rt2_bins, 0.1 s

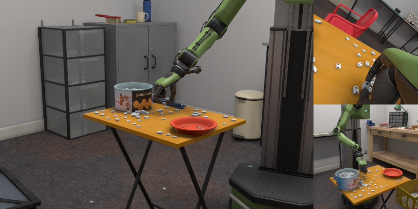R 414 -468 41, 10 -9 -99, 83 -55 14, 8, tips 18 30 107, 18 62 108, 7 44 69, -10 41 62. Base. Camera 1917 164 444, -89 -39 -24, -40 91 1

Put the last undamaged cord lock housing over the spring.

0 128 127 128 121 126 141 241 128 128 128 128 128 128 128 128 128 128 128 128 128 128 128
